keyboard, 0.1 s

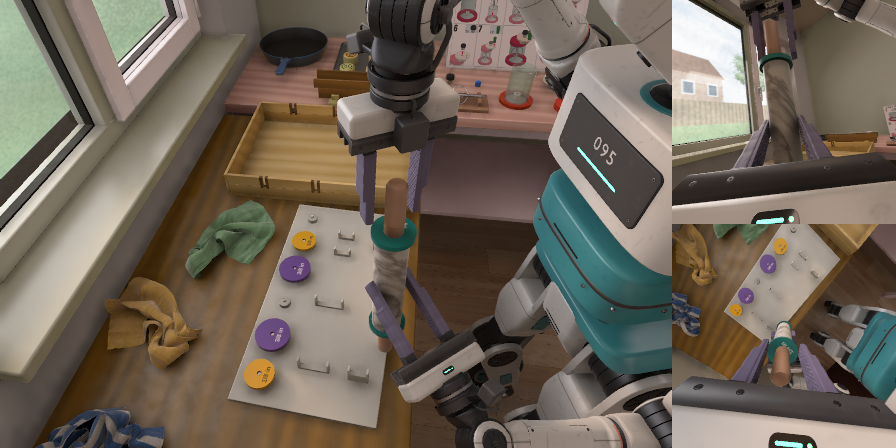R 60 429 434, 0 100 -1, 94 1 34, 56. L 66 575 416, -47 -40 79, 86 0 51, 50. Base. Camera 808, -2 73 69, 100 3 0

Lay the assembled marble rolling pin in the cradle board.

R> d2 r4 w18 k1 j1 L> r5 w1 k1 e1 x14
